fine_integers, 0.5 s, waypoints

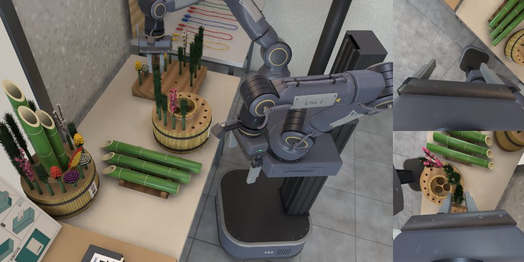R 534 -78 355, 1 18 -98, 100 0 1, 30. L 296 404 432, 3 1 -100, 26 -97 0, 110. Base. Camera 465 936 1142, -6 -67 -74, -100 5 3
53405,-7841,35541,-21330,-21328,-1993,2951,29580,40364,43246,-31101,-4072,-507,11000,0,0,0

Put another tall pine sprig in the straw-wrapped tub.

53356,-7886,35473,-21282,-21342,-1847,4839,29580,40376,43246,-31097,-4071,-505,11000,5,1,1
